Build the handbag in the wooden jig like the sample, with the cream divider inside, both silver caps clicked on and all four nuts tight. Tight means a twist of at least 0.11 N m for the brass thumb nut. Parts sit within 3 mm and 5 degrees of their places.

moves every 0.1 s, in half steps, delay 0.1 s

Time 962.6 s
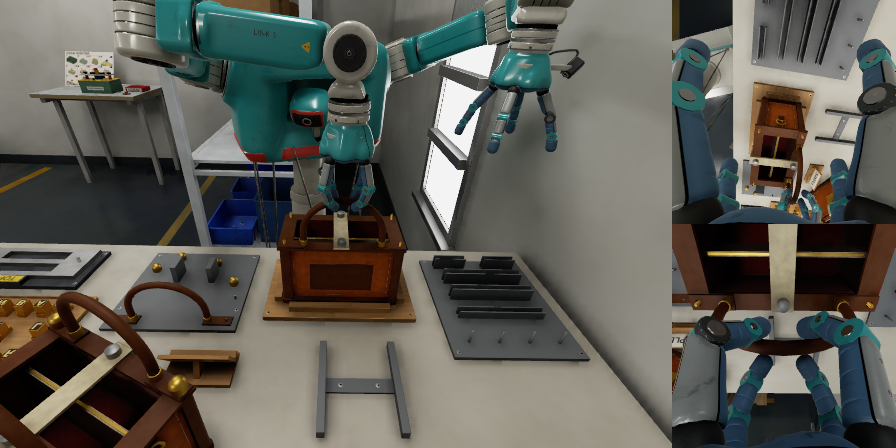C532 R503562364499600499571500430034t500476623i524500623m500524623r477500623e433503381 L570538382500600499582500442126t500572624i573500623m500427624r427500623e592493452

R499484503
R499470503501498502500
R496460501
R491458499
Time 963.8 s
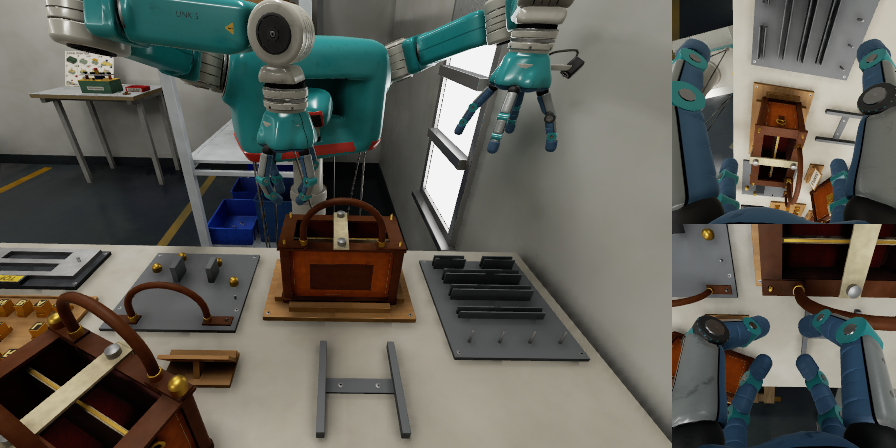C532 R479558361499600499572501430034t500476623i524500623m500524623r477500623e410500381 L570538382500600499582500442126t500572624i573500623m500427624r427500623e592493452

R405550484
R405550486
R405550486500500500500e427516523
R405550486e430510528
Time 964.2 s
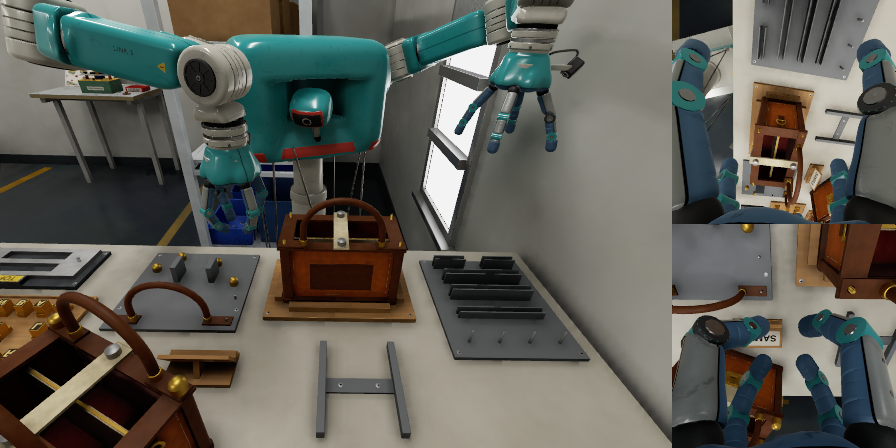C532 R458570357499600500571501430034t500476623i524500623m500524623r477500623e392505384 L570538382500600499582500442126t500572624i573500623m500427624r427500623e592493452

R405550486
R408550487502500499500
R410548487
R419546488499502498500
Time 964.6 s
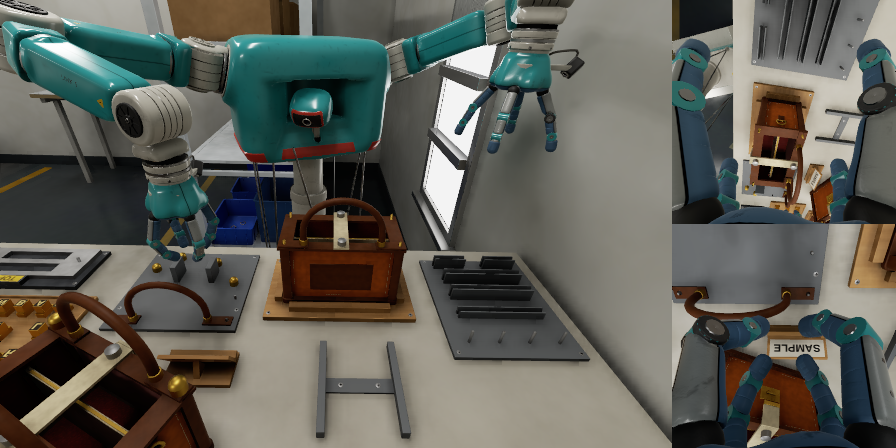C532 R434584354499600501571501430034t500476623i524500623m500524623r477500623e375510392 L570538382500600499582500442126t500572624i573500623m500427624r427500623e592494452

R441544492
R466544496
R484538497
R496528500
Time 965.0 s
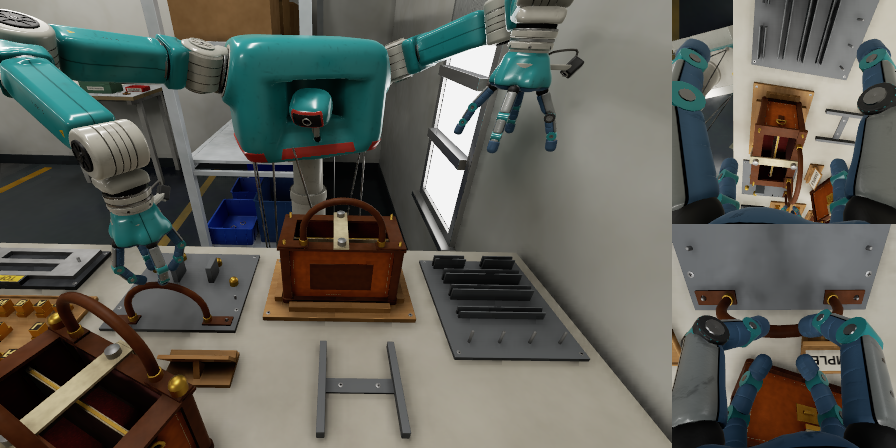C532 R424593352500600500571500429034t500476623i524500623m500524623r477500623e371512394 L570537382500600499582500442126t500572624i573500623m500427624r427500623e592494452

R501514502
hold
hold
R499500503
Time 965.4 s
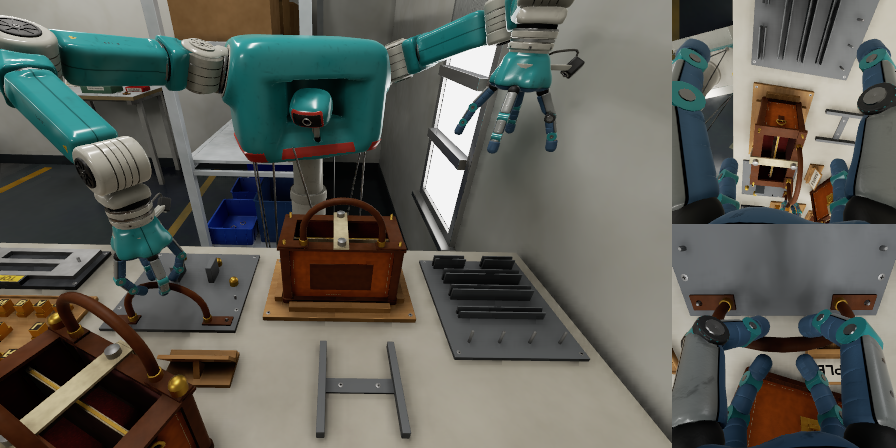C532 R423597352500600500571500429034t500476623i524500623m500524623r477500623e372514394 L570538382500600499582500442126t500572624i573500623m500427624r427500623e592494452

R499500503499500503500t500503501i497500501m500496500r503500501
Rt500504501i496500501m500495500r504500501
Rt500504500i496500500m500495500r504500500
R499498503t500506500i494500500m500494500r506500500
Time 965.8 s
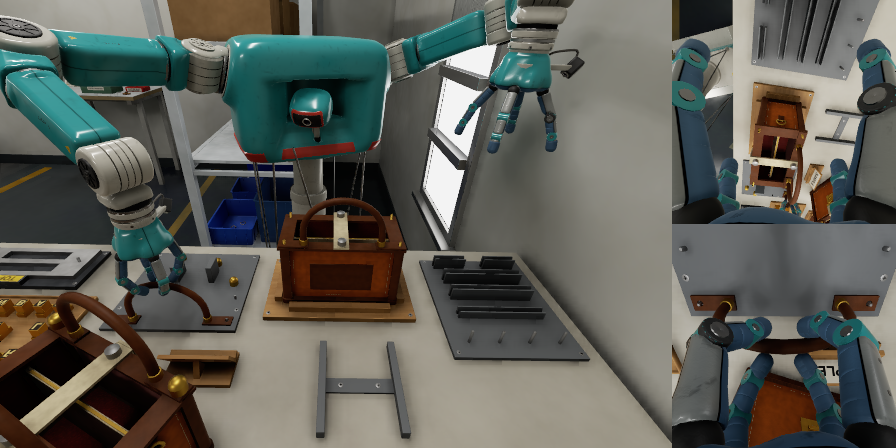C532 R423598352499600500571501429028t500479624i522500624m500521623r479500624e372514393 L570538382500600499582500442126t500572624i573500623m500427624r427500623e592494452

Rt500506500i494500500m500494500r506500500
Rt500505500m500494500
Rt500506500i494500500m500494500r506500500
Rt500502499i498500499m500498499r502500499
Rt500508496i489500494m500489494r511500494
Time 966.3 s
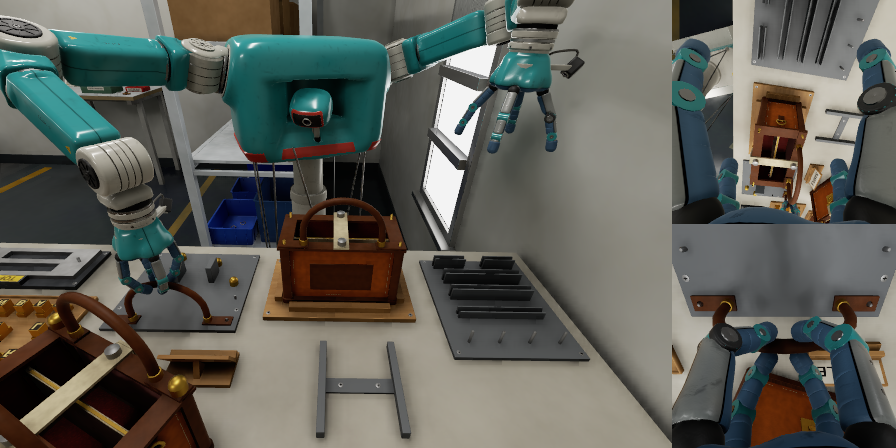C532 R423598352499600500571501429018t500484624i516500624m500516625r484500624e372514394 L570538382500600499582500442126t500572624i573500623m500427624r427500623e592494452

Rt500513492i481500489m500480488r520500488
R501496502t500518490i476500485m500474484r525500484
R501484502m500476485
R501470502t500516491r523500486
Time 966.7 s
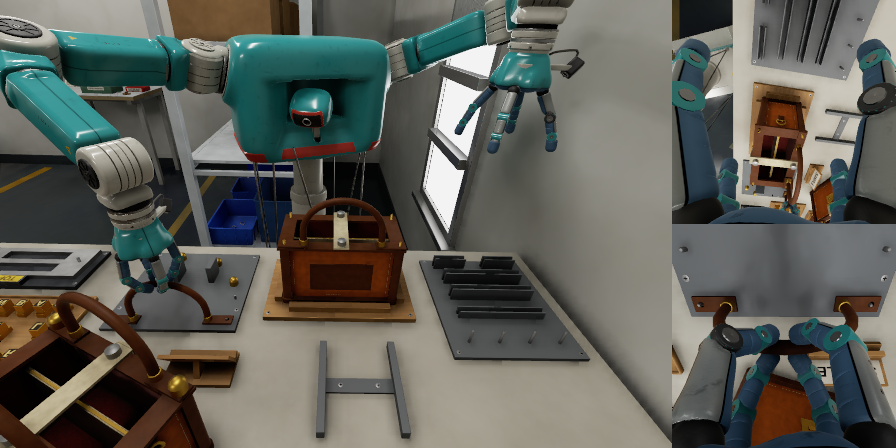C532 R423598352499600500571501429014t500486623i514500623m500514623r486500623e372514394 L570538382500600499582500442126t500572624i573500623m500427624r427500623e592494452

R508452505e498476505
R519434512e503468503
R532420518
R544412522
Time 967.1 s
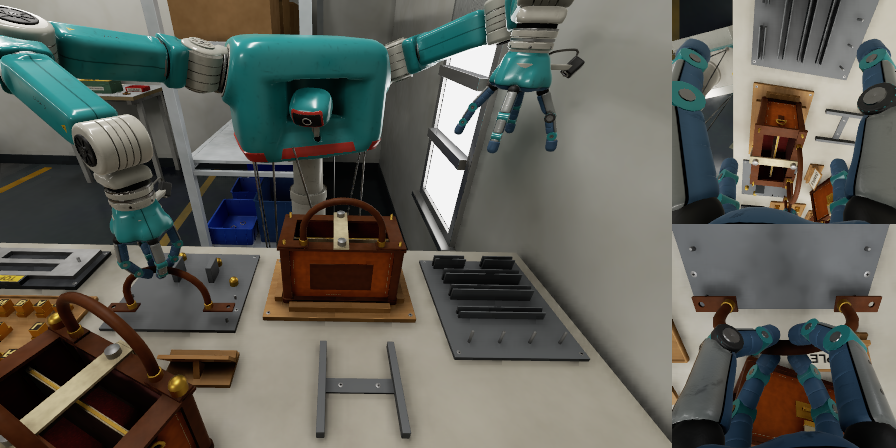C532 R425588353499600500571501429014t500486623i514500622m500513623r486500623e372510394 L570537382500600499582500442126t500572624i573500623m500427624r427500623e592493452

R548410525
R550410526
R550410526
R550410526
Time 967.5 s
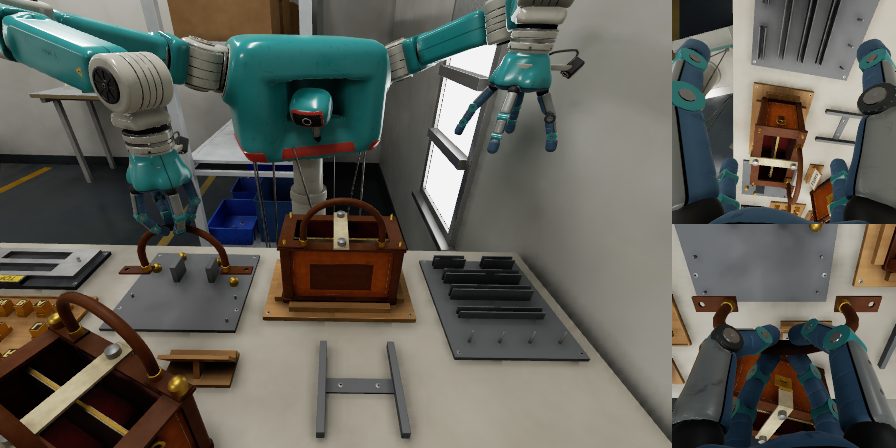C532 R436569358499600500570500429014t500486623i514500622m500513623r486500623e375503394 L570538382500600499582500442126t500572624i573500623m500427624r427500623e592493452

R551414528e531468491
R553414527e535464491
R555416528e541462491
R555420528
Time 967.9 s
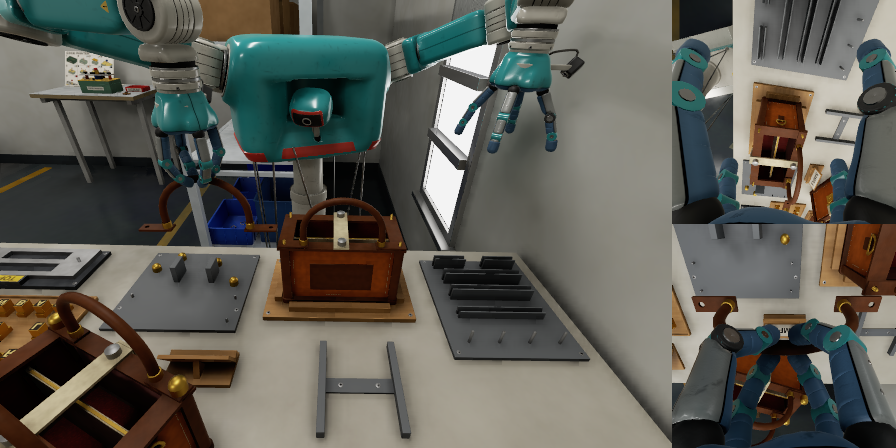C532 R447550363499600500570500429014t500486623i514500622m500513623r486500623e381496392 L570537382500600499582500442126t500572624i573500623m500427624r427500623e592493452

R553432527501500497500
R550450524
R550474524500500500500
R555496528
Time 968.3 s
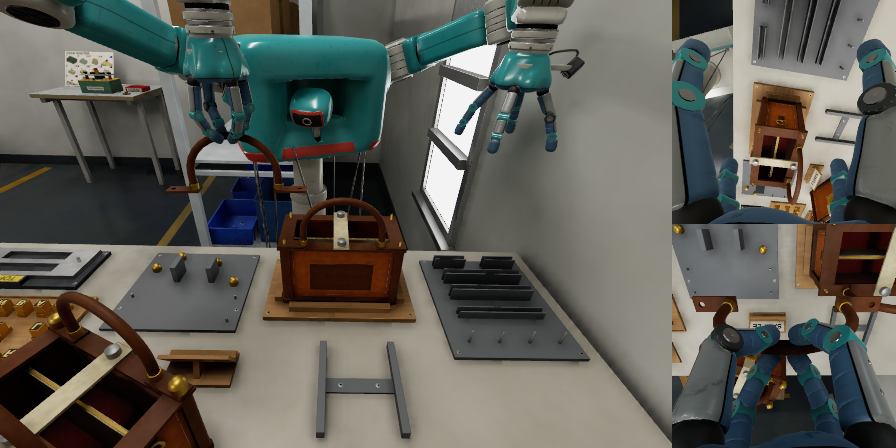C532 R459536369500600500570500429014t500486623i514500622m500513623r486500623e391490390 L570538382500600499582500442126t500572624i573500623m500427624r427500623e592493452

R565518531
R573534537
R577542540e566504484
R579544541
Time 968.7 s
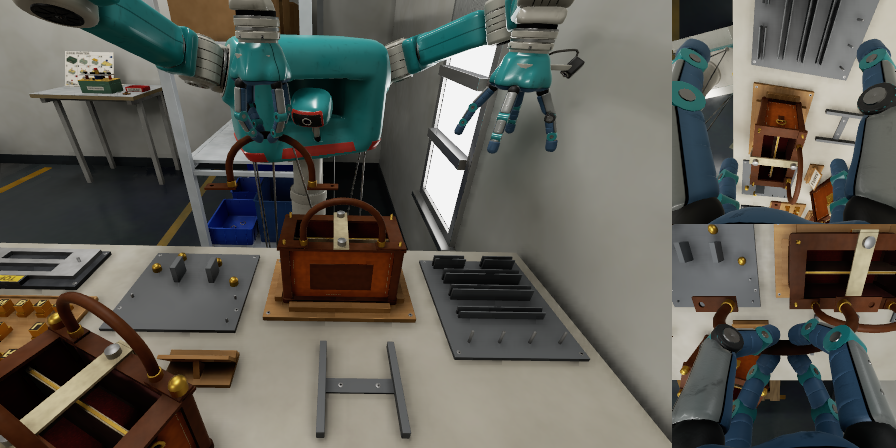C532 R474539375499600500570500429014t500486623i514500622m500513623r486500623e403490386 L570538382500600499582500442126t500572624i573500623m500427624r427500623e592493452

R582544542
R581544540
R576540538
R564534534
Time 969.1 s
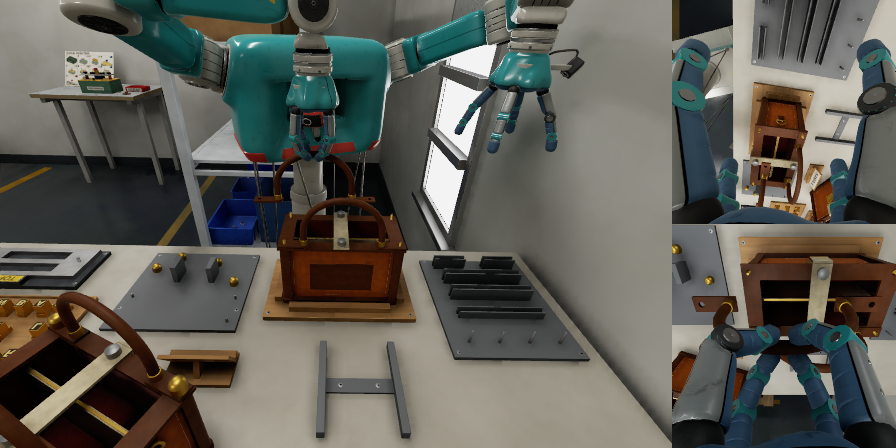C532 R492550384499600500571500429014t500486623i514500622m500513623r486500623e420492383 L570538382500600499582500442126t500572624i573500623m500427624r427500623e592493452

R544524526
R527514515
R512504508
hold
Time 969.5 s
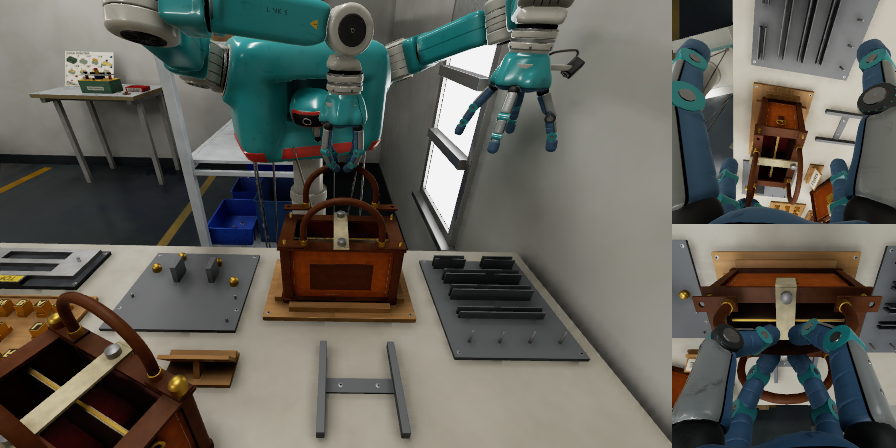C532 R503556389499600500571500429014t500486623i514500622m500513623r486500623e432496383 L570538382500600499582500442126t500572624i573500623m500427624r427500623e592493452

hold
hold
hold
R498502501501500502500
R499506498503502503500
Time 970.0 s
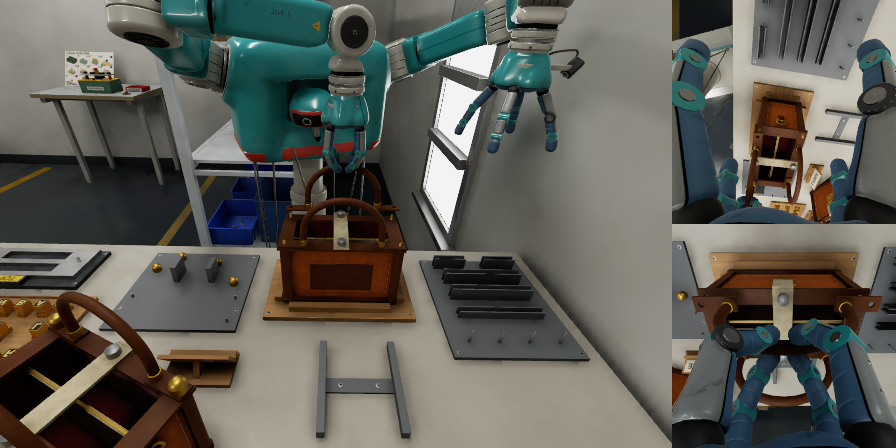C532 R503556389499600500571500429014t500486623i514500622m500513623r486500623e432496383 L570538382500600499582500442126t500572624i573500623m500427624r427500623e592493452

R500510500
R499512503
R499512503
R499510503e500500500
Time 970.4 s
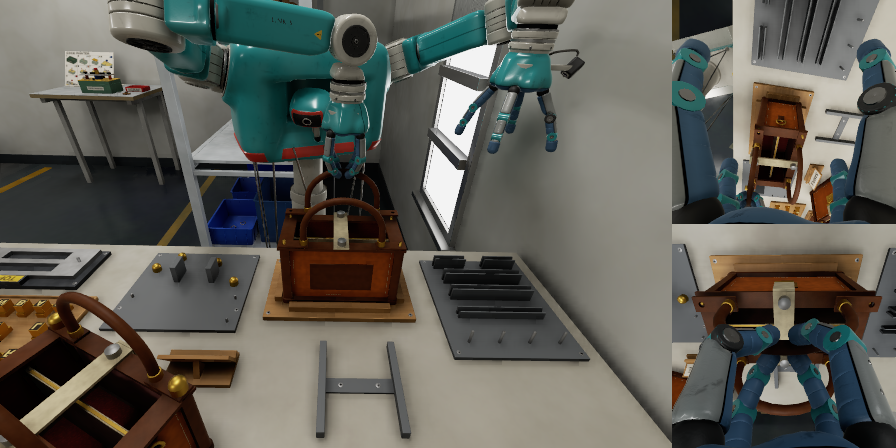C532 R503559389498600501570502428014t500486623i514500622m500513623r486500623e433497383 L570538382500600499582500442126t500572624i573500623m500427624r427500623e592493452

R499510503
R498506501
R498504501
hold
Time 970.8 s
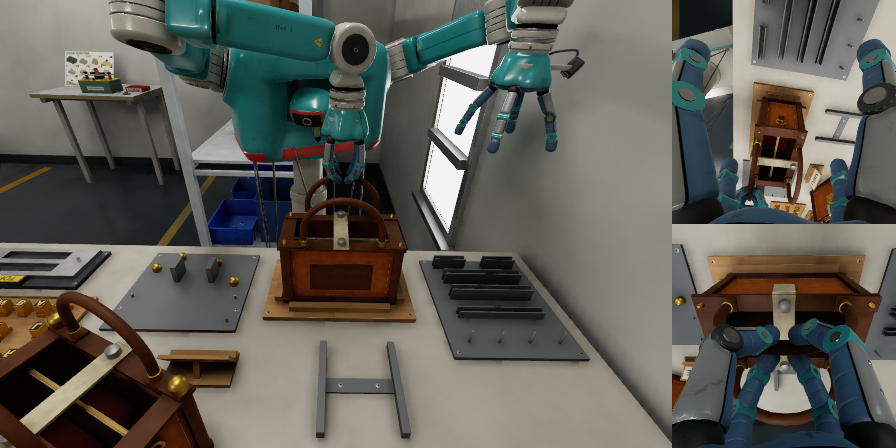C532 R503562389498600501570502429014t500486623i514500622m500513623r486500623e433498383 L570538382500600499582500442126t500572624i573500623m500427624r427500623e592493452

hold
Rt500512493i483500491m500482490r517500491
Rt500504498i494500497m500493497r506500497
Rt500499500i501500500m500501500r499500500
Rt500498500i502500500m500502500r498500500
Rt500497500i503500500m500503500r497500500
Rt500496500i504500500m500504500r496500500
Rt500492500i508500500m500508500r492500500
